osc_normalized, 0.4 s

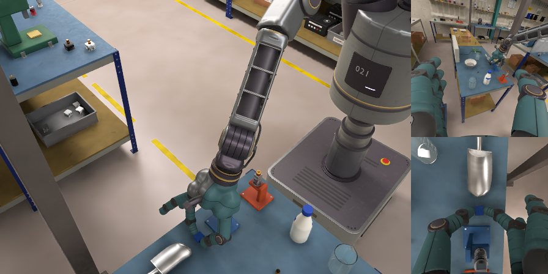R 997 -39 787, 34 -5 -94, -6 -100 3, 22, tips 0 -27 231, 37 133 229, 0 23 235, -37 124 232. L 565 390 1127, 87 -42 -25, -39 -91 15, 202, tips 0 120 232, 37 -117 234, 0 -117 234, -37 -117 234. Camera 1387 370 1793, -49 -49 -72, -71 71 0

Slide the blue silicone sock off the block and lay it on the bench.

[-0.002, 0.003, 0.049, 0.000, 0.000, 0.000, 0.63, 0.000, -0.063, 0.000, 0.000, 0.076, -0.044, 0.000, 0.064, 0.002, 0.000, 0.093, -0.043, 0.000, 0.000, 0.000, 0.000, 0.000, 0.000, -1.00, 0.000, 0.000, 0.000, 0.000, 0.000, 0.000, 0.000, 0.000, 0.000, 0.000, 0.000, 0.000]
